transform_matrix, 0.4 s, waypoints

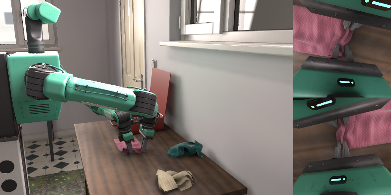R 542 -74 18, -21 2 -98, 0 100 2, 6. L 471 -67 15, 20 7 -98, 2 -100 -7, 19. Base. Camera 130 -1332 618, 32 92 -23, 94 -33 -2
right matrix: -0.978 0.002 -0.208 0.542 -0.003 1.000 0.023 -0.074 0.208 0.024 -0.978 0.018; gripper: 0.006
left matrix: 0.979 0.020 0.202 0.471 0.005 -0.997 0.073 -0.067 0.203 -0.071 -0.977 0.015; gripper: 0.019
base: 0.000 0.000 0.000

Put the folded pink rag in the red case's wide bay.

right matrix: -0.978 0.002 -0.208 0.542 -0.003 1.000 0.023 -0.069 0.208 0.023 -0.978 0.017; gripper: 0.007
left matrix: 0.980 0.024 0.198 0.472 0.008 -0.997 0.078 -0.061 0.200 -0.075 -0.977 0.013; gripper: 0.012
base: 0.000 0.000 0.001
